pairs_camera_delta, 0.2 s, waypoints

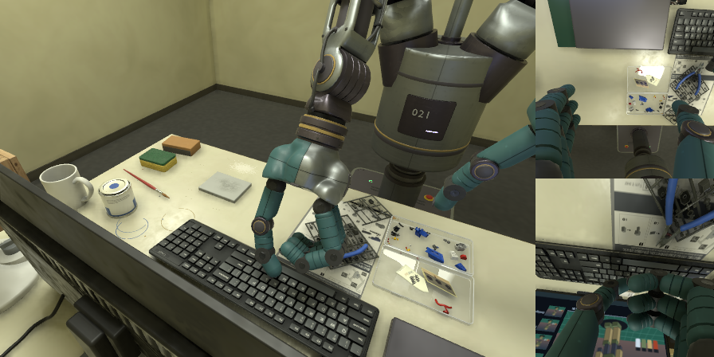R 17 158 561, -30 94 16, 89 34 -30, 0, tips 0 -1 233, 37 17 173, 0 18 173, -37 17 173. L 401 65 452, -1 81 59, -88 -29 38, 202, tips 0 120 232, 37 -117 234, 0 -117 234, -37 -117 234. Camera 518, 1 -81 -59

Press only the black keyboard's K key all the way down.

R: position x=+9 y=-52 z=-22 rotation rx=+0.2 ry=+0.0 rz=-0.1 thumb thumb_x=+0 thumb_y=+0 thumb_z=+0 index index_x=+0 index_y=+0 index_z=+0 middle middle_x=+0 middle_y=+0 middle_z=+0 ring ring_x=+0 ring_y=+0 ring_z=+0 | L: position x=+0 y=-2 z=+0 rotation rx=-0.2 ry=-0.1 rz=+0.1
